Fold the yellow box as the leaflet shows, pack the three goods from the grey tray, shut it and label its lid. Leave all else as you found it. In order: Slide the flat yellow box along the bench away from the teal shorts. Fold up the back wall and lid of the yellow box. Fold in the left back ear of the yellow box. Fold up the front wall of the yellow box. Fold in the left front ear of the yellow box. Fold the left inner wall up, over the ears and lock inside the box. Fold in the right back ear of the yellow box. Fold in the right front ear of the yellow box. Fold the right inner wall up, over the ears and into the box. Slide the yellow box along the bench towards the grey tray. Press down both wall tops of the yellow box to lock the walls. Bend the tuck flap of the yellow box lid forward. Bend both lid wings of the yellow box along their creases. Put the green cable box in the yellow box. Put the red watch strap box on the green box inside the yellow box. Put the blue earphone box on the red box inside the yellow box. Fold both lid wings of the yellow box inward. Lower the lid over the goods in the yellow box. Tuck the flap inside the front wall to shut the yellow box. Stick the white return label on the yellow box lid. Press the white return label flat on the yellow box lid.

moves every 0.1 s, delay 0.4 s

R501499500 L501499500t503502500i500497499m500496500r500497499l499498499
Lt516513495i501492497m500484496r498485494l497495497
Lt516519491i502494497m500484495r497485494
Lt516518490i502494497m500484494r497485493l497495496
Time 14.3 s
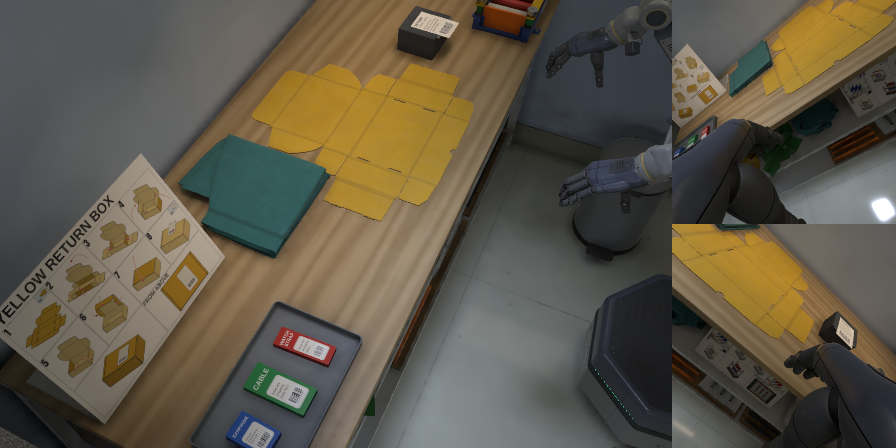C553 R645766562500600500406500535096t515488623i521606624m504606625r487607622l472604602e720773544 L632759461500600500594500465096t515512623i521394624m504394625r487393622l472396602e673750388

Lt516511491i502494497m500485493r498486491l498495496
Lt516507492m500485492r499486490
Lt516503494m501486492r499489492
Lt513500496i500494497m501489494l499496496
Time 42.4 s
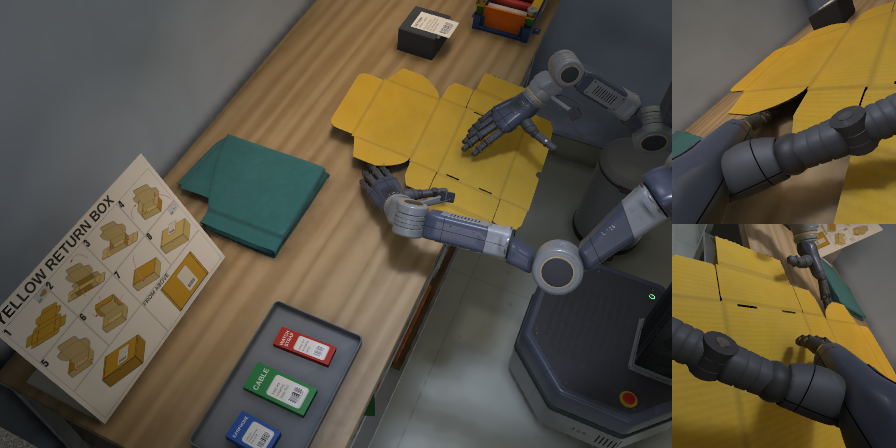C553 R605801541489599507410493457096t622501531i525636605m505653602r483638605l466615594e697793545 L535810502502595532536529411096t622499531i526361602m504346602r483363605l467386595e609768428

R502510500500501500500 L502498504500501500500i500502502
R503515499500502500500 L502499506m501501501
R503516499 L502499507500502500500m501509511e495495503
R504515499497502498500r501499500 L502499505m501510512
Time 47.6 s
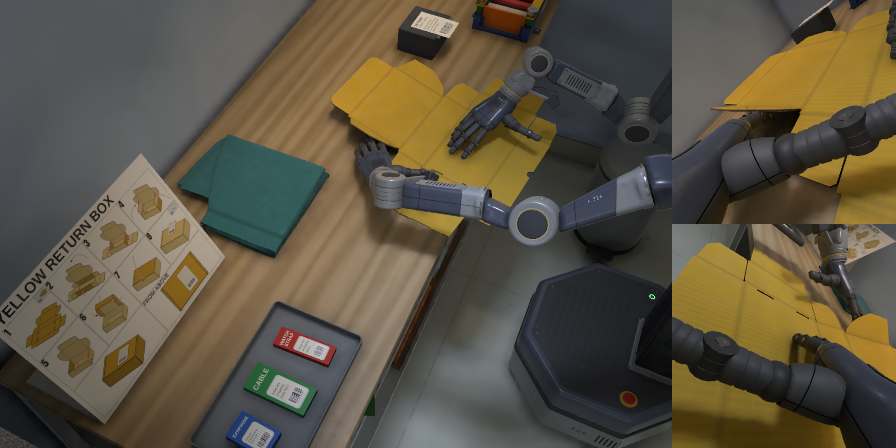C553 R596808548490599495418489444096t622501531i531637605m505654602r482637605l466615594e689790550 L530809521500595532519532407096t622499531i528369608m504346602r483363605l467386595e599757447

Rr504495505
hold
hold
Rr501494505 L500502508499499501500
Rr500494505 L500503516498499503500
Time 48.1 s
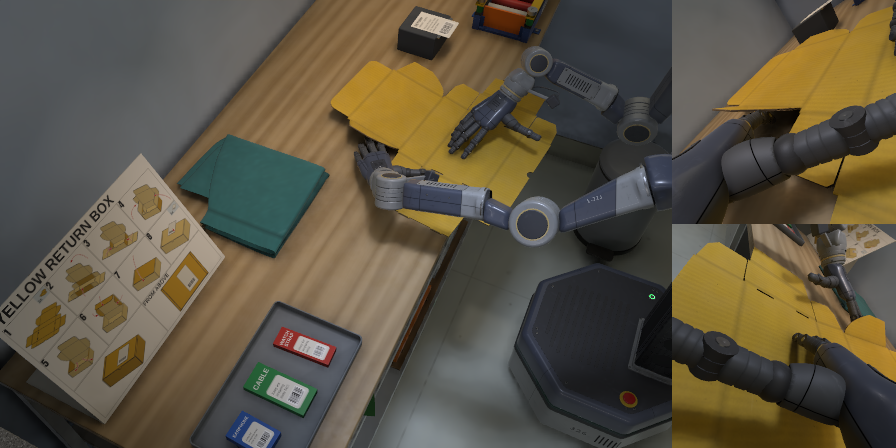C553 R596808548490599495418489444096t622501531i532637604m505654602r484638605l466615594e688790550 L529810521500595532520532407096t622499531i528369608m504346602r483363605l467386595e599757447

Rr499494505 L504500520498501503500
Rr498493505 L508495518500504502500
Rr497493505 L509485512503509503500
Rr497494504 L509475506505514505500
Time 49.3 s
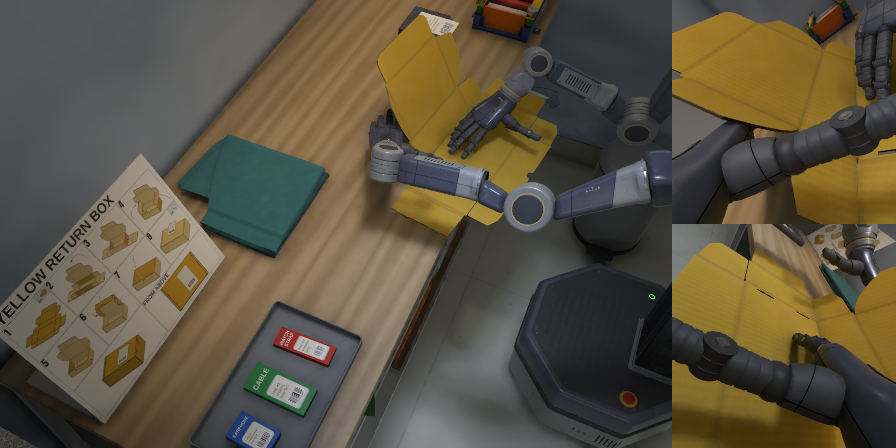C553 R596808548490599495418489444096t622501531i532637604m505654602r483637605l466615594e689790550 L536795528502594533491533406096t622499531i527369608m504346602r483363605l467386595e595749451

Rr501499501 L521489487497512501500
Rr501502497 L526498484498509500500
Rr500503496 L530509480e510526468
Rr499503495 L531518479e515532465
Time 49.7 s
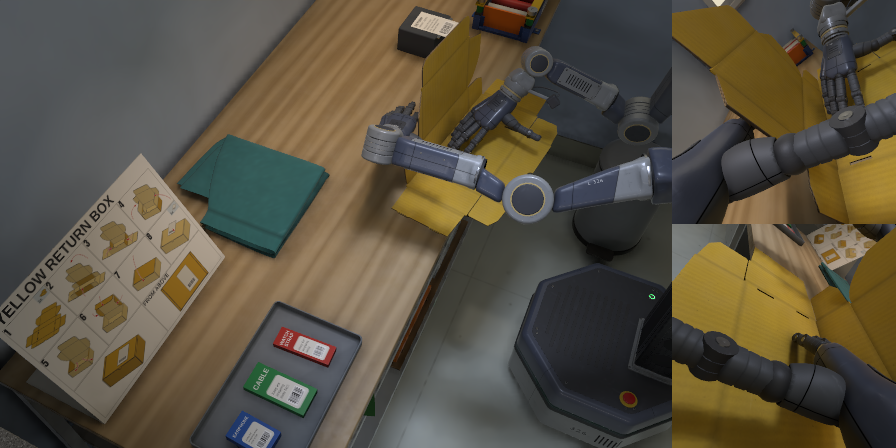C553 R596808548490599495418489444096t622501531i533637604m505654602r484638605l466615594e689790550 L543780519509596525465527410096t622499531i528369608m504346602r483363605l467386595e592741449

Rr498499500 L528524482e518531472
Rr498496504 L523526486
Rr500496505 L519532489i504503503
Rm500499501r501495506 L515535493
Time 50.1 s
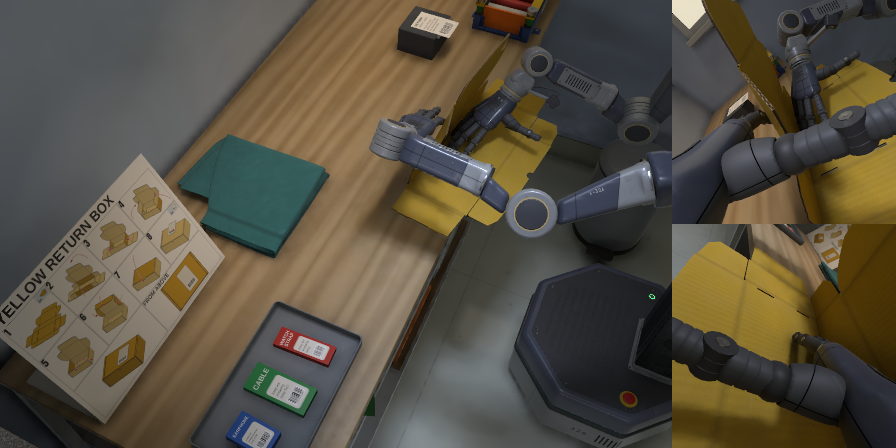C553 R596808548491599495418489444096t622501531i533638603m505654602r484640603l466615594e689790550 L553779512511597521453524415096t622499531i527368607m504346602r483363605l467386595e594747440

Rm499498502r502494507 L510525496
Rm499497503r503492508 L504512500
Rm499496504r504490509 L494494507
Rm499496504 L483479514
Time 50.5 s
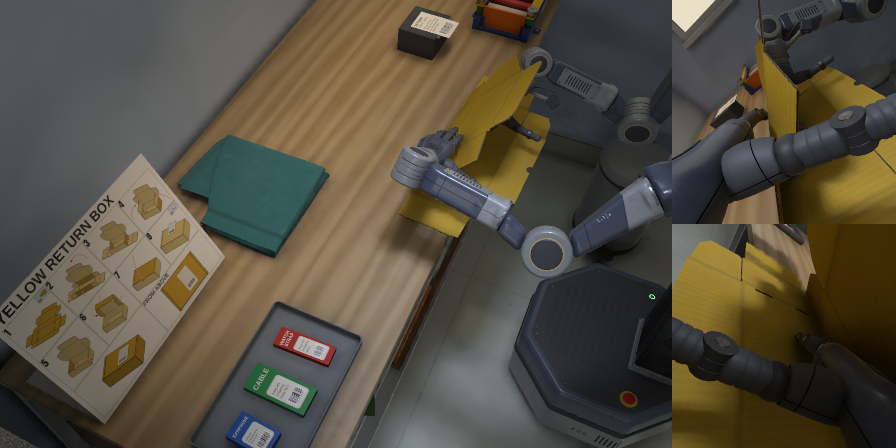C553 R596809548491599494418489444096t622501531i530639602m505654601r482641601l466615594e689790550 L563788505513596524454527415096t622499531i523359599m504346602r483363605l467386595e602759430

Rm499497504r502492507 L475474518496501504500
Rm500502498l498499501 L471475520498498503500
Rm500503497 L471484520499493502500i501502502e485472523
Rm500505495 L472494519499489501500e490479519
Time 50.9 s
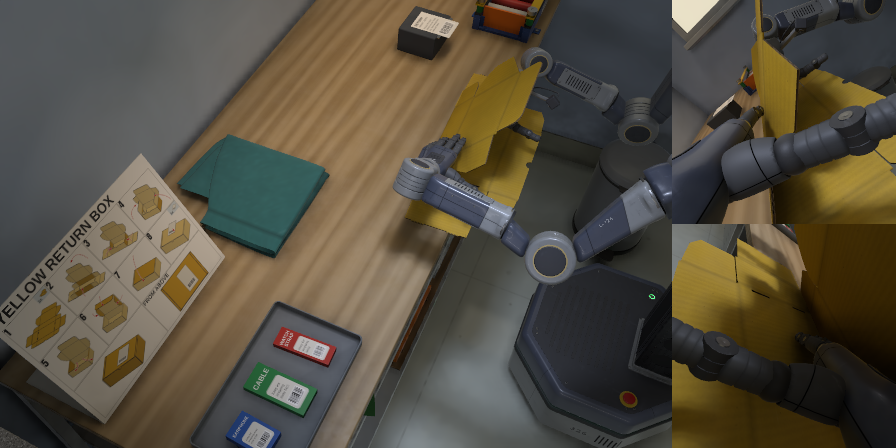C553 R596809548490599494417488445096t622501531i530639602m504653602r483641602l467615594e689790550 L564791505514596525455529416096t622499531i524357597m504346602r483363605l467386595e603761430

Rm500502498 L475504515499487501500
Rm500499501 L477512511500486501500
Rm500499500 L477517499500487501500
Rm500502497 L478519485500489501500
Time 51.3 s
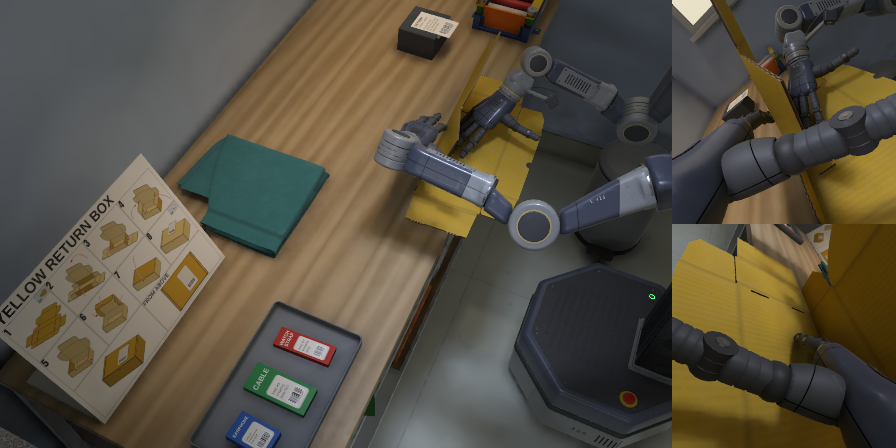C553 R596808548491599495418489444096t622501531i530638604m504653602r484639603l465615595e688790550 L552781513511597522458525413096t622499531i528367608m504346602r483363605l467386595e595748440

Rm500505494 L479518474499491501500
L480517468497492501500
Rm500505493 L485514464493494502500
Rm500501498 L491512461489495502500
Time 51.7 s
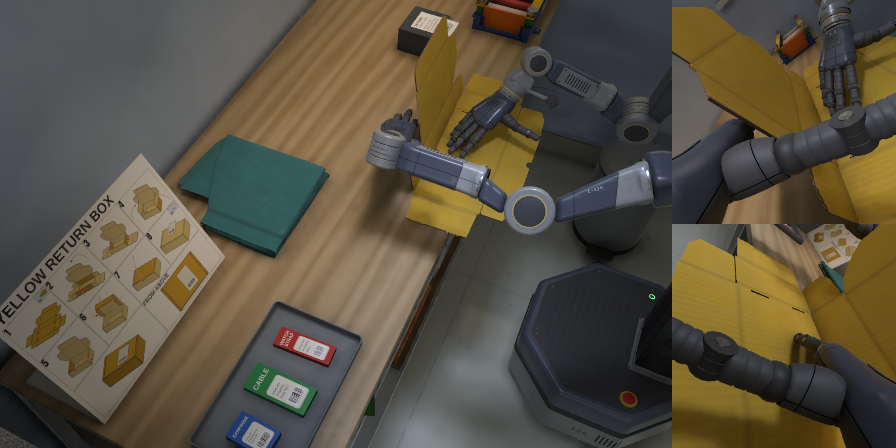C553 R596808548491599495418489444096t622501531i530638603m504653603r484639603l465614595e688790550 L542785518507597523474524407096t622499531i529368608m504346602r483363605l467386595e594746445

Rm500499500 L494510459486495502500
L495508462486496501500e500494485
Rm500502497 L498505477491498501500e499493490
L500501493e499497498
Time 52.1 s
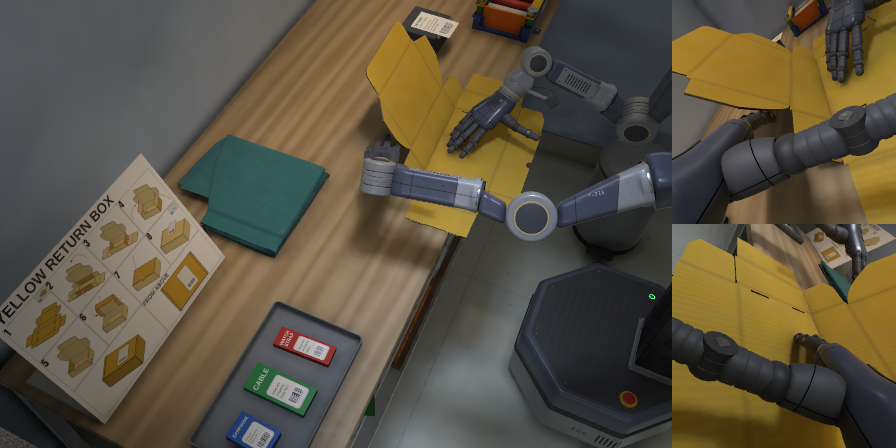C553 R596808548491599495418489444096t622501531i530638604m504657598r484639603l465614595e688790550 L532794504503598518487518403096t622499531i529368608m504346602r483363605l467386595e594747441

hold
hold
hold
hold
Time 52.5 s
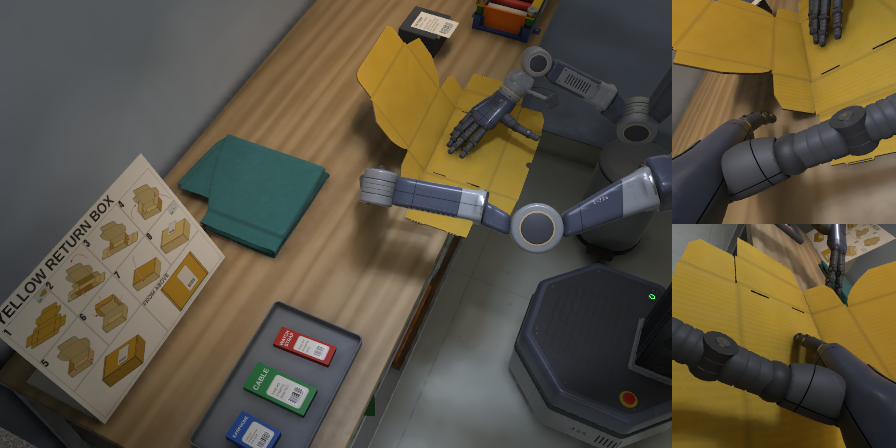C553 R596808548491599495418490444096t622501531i530638604m504653603r484639603l465614595e688790550 L529797488500600501492501400096t622499531i529368608m504346602r483363605l467386595e594745434

L514505509497497500500
L527510517494495500500
L530508514494496500500
L526501507496498500500
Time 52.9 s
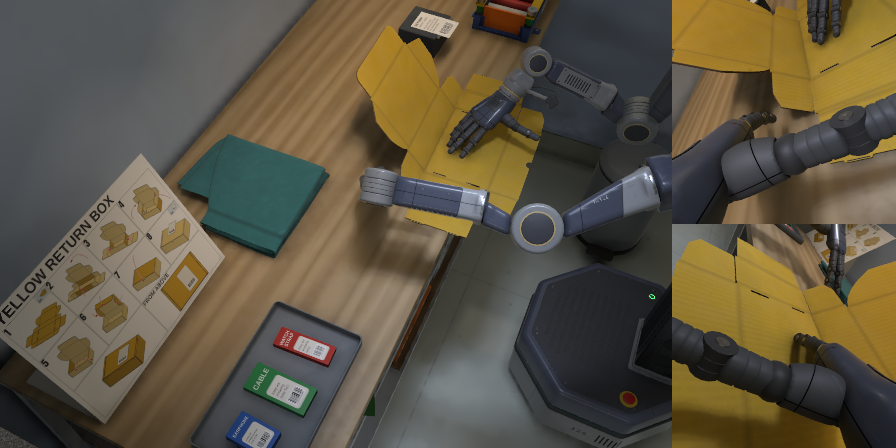C553 R596808548491599495418489444096t622501531i530638604m504654602r484639603l465614595e688790550 L529797488500600500492500400096t622499531i529368608m504346602r483363605l467386595e594745434

L524493498498500500500
L524487492499502500500e508503480
L526486493
L529487498500500500500
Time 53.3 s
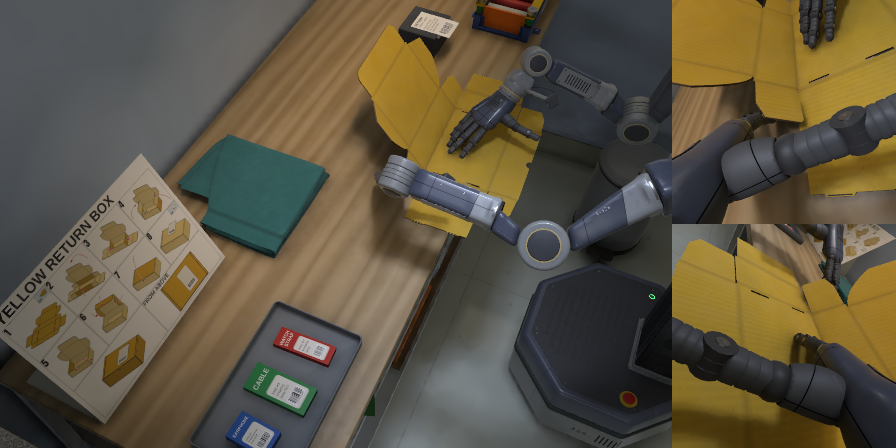C553 R596808548491599495418489444096t622501531i530638604m504654602r484639603l465614595e688790550 L539800493500600493498493400096t622499531i528368608m504346602r483363605l467386595e598752429

L532489503500497500500
L534491509500494500500
L532496517500492499500
L525499521500494499500m504498497e503506501
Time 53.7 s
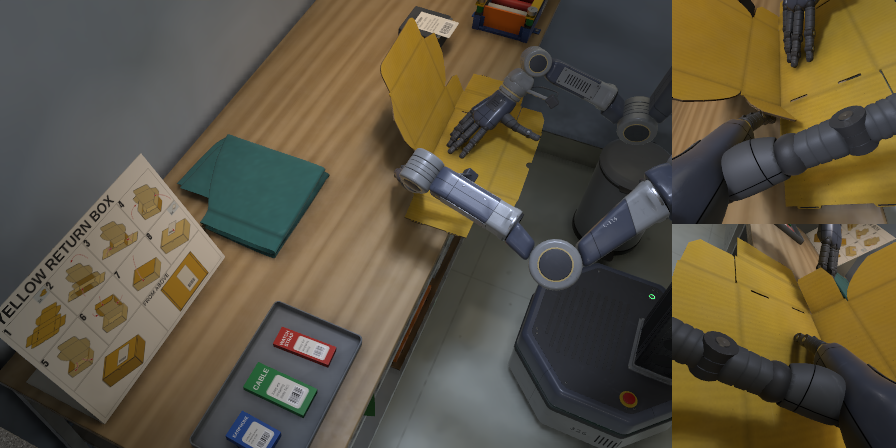C553 R596808548491599495418489444096t622501531i530638604m504654602r484639603l465614595e688790550 L550795490499600491497491400096t622499531i528368608m504346602r483363605l467386595e602755420

Rr502494505 L501500505500500500500m507496494e497497501
L479501484500507500500m507496494e494491499
L475500474500508500500m505496494
L483497474499507500500m501499498
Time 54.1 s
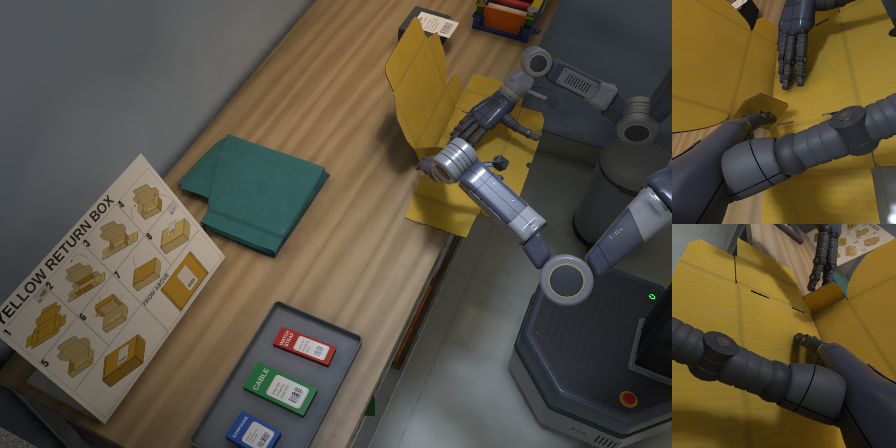C553 R596808548491599495418489444096t622501531i530638604m504654602r484639603l465614595e688790550 L564793495501600491507491401096t622499531i529368608m502348604r483363605l467386595e608760416

L497491471498505500500m497501502
R505508498 L510487467497503500500m495503505
R509497497503501495500 L517485464497502500500
R513485496503504496500 L518486466497502500500e513497477
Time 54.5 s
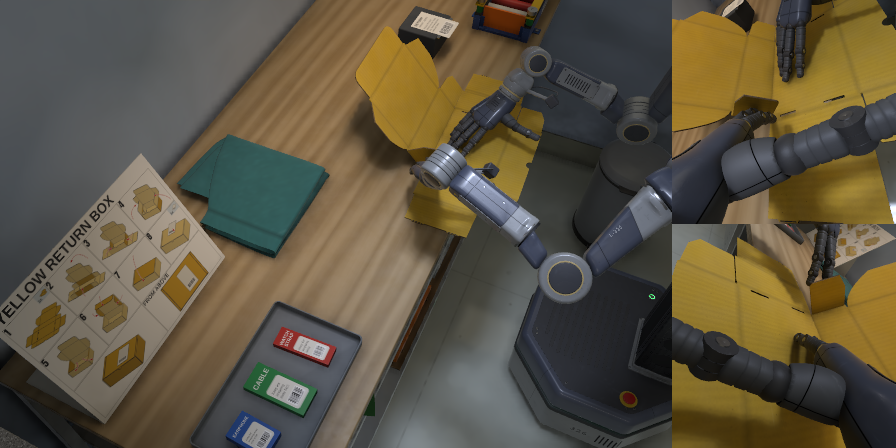C553 R596808548491599495418489444096t622501531i530638604m504654602r484639603l465614595e688790550 L557793489500600491499491400096t622499531i529368608m510343597r483363605l467386595e606758415

R518481496502508497500 L512491480m499501501
R522482495500512500500r500498502 L505496494
R524484494500515501500
R523486494500515502500
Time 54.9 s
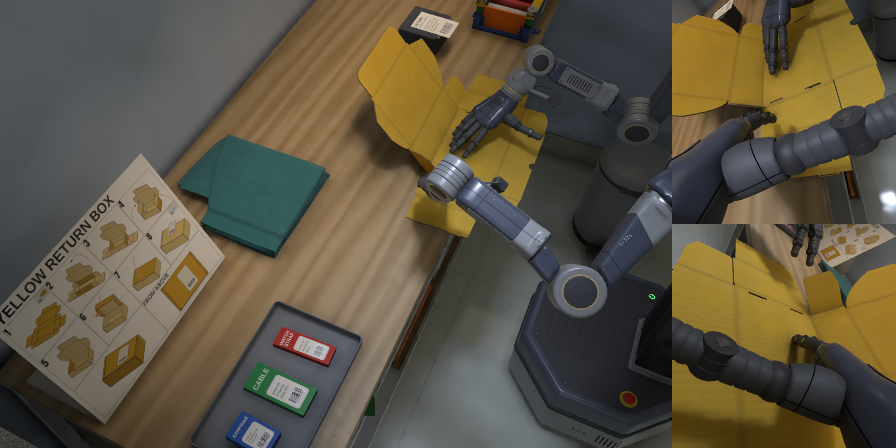C553 R598806548492600495416491446096t622501531i532632608m504654602r486635607l465614595e689790550 L561787474499599487494487401096t622499531i529368608m505346601r483363605l467386595e610757408

R514491496499509501500
R505497499
hold
hold
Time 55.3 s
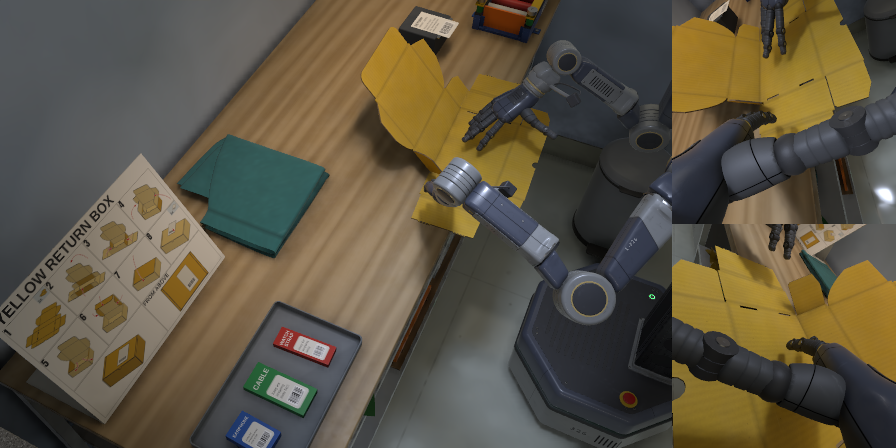C553 R607799545491600497407491463096t622501531i533626613m504654601r486633609l465614595e695793546 L563786471499599486494486401096t622499531i529368608m504347602r483363605l467386595e612756404

hold
hold
R506495496499503507500t490489533i489480511m500461523r501479511l506494505
R510491491498505514500t469482561m500454523l506494505
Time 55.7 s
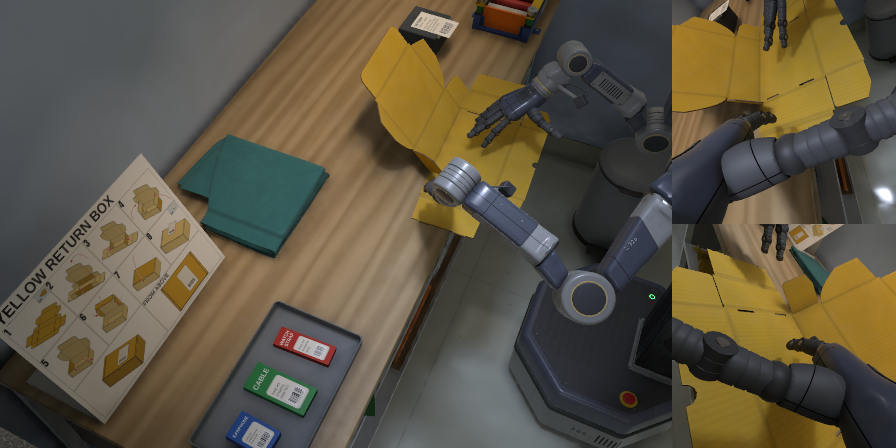C553 R609797544491600497406490468096t622501531i533626613m504654601r486632610l465614595e699793544 L563786470499599486494486401096t622499531i529368608m504347602r483363605l467386595e612756404

R512489489497506516500t440482576i490483509m500457519r501482509
R511489489497506516500t413494562r501490503l503495504 L504499503500501500500
R509489489497505516500t425504536 L514501516498504500500
R507488489497505516500 L525502531495507501500
R507488489497506516500l501500501 L526503539495508501500
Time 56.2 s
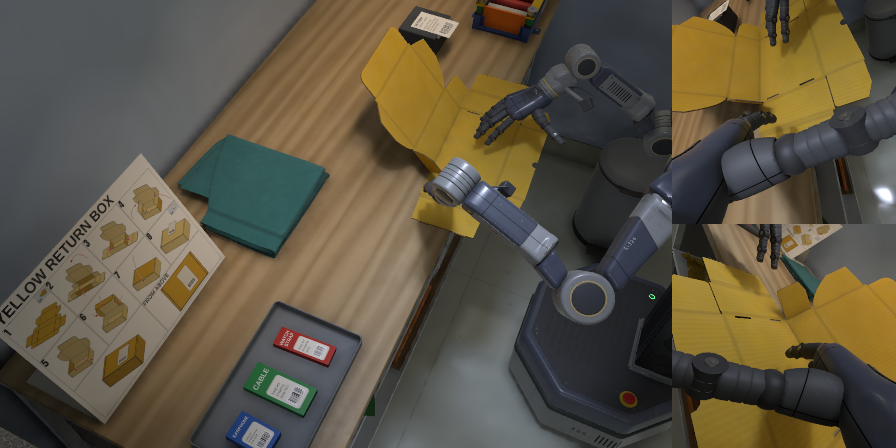C553 R611795542480598496406480472096t613491560i525612621m504625622r487617618l469610598e706794541 L563786471499599486494486401096t622499531i529368608m504347602r483363605l467386595e612756404

R506488489496506517500t491502500l501499501 L522506542496507501500e485497522
R505487489497506517500 L515511544497507501500e483496527
R504488489497505516500t496500500l500500501 L509515547498507501500e483498533
R504497490497504513500 L506517548498507500500e484498537
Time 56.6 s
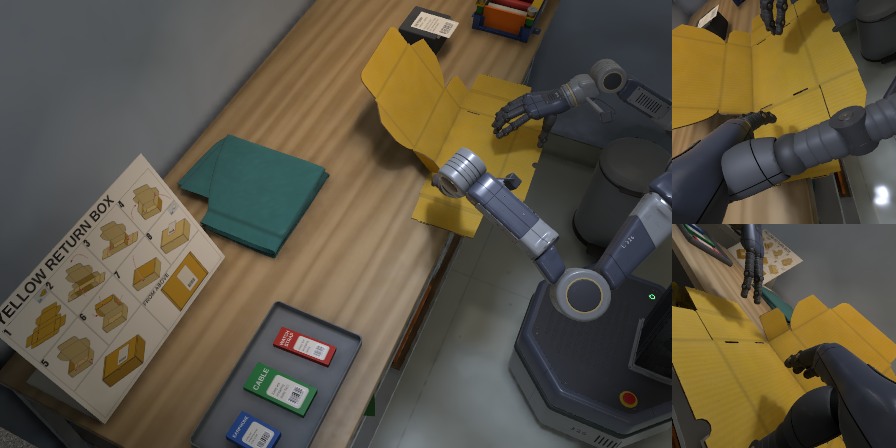C553 R613790537457590494412456482096t524486622i521606624m504607626r487607621l471604602e724793534 L568786477498598483488483402096t622499531i529368608m504347602r483363605l467386595e610756407

R505511492498504510500 L505516545499506500500e486498537
R507527494 L504509528500504501500
R508537496l500502499 L502502509
R505525498500500501500
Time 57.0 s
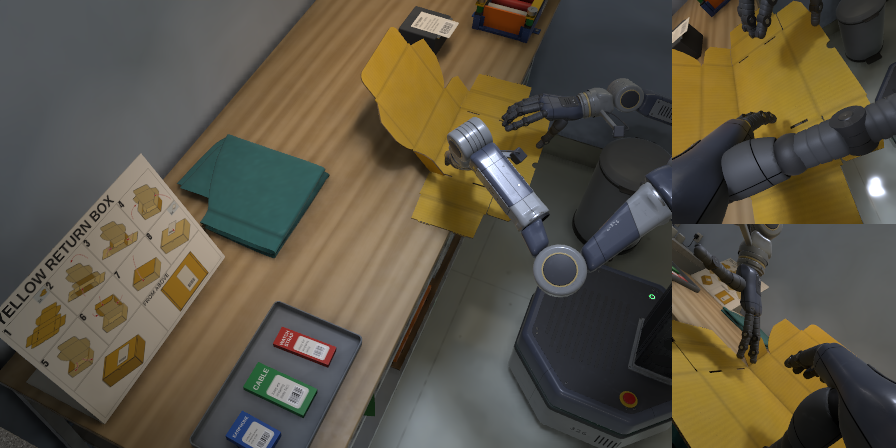C553 R615784532435576495424435492096t516488623i521606624m504607626r487607621l472604603e739787529 L575791497495597478478477405096t622499531i529368608m504347602r483363605l467386595e603755419

hold
hold
hold
R501500500
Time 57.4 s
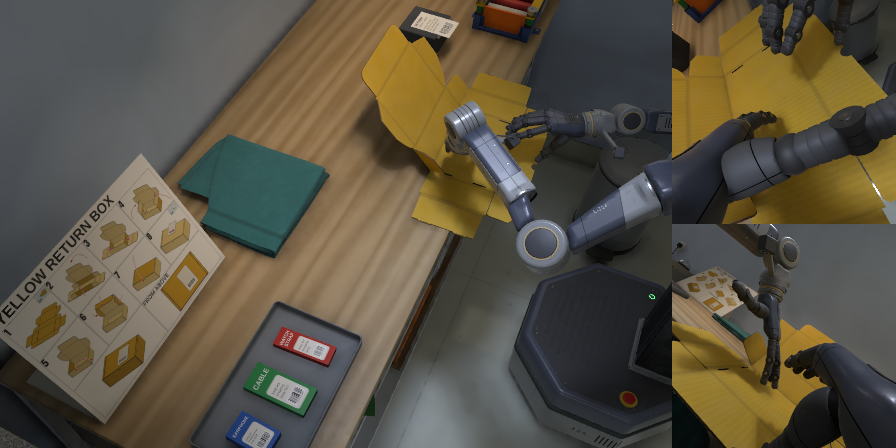C553 R617794530429570496430429495096t515488623i521606624m504607626r487607621l472603603e749783533 L576795509493597477472475407096t622499531i529368608m504347602r483363605l467386595e599754429

Rt499500500 L502501500
L504507500
L506514499500501500500
L507518499
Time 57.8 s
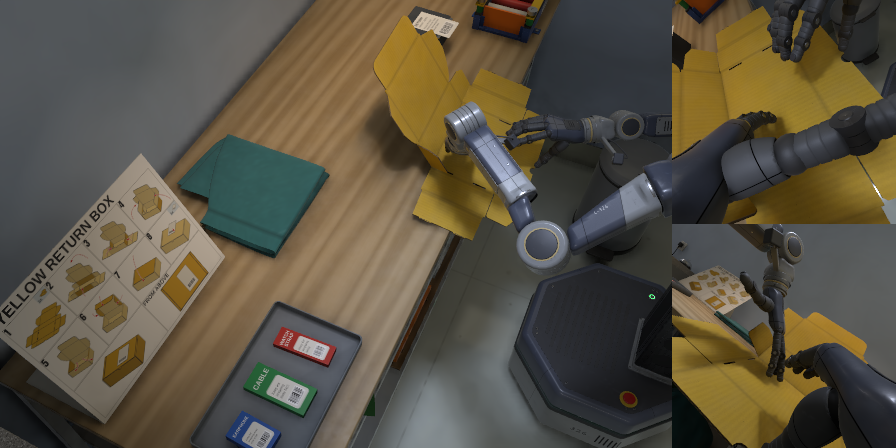C553 R617796530428570496430428496096t516488623i521606624m504607626r487607621l472605602e749783535 L576795509493597477472476407096t622499531i529368608m504347602r483363605l467386595e599754429

R502500499t499499500 L508518499r502501501
R508502497500501500500 L507514499m502501501r505501502
R513503496 L505512500496502500500m504502503r505502502
R509502499500501501500 Lm505503504r505503503
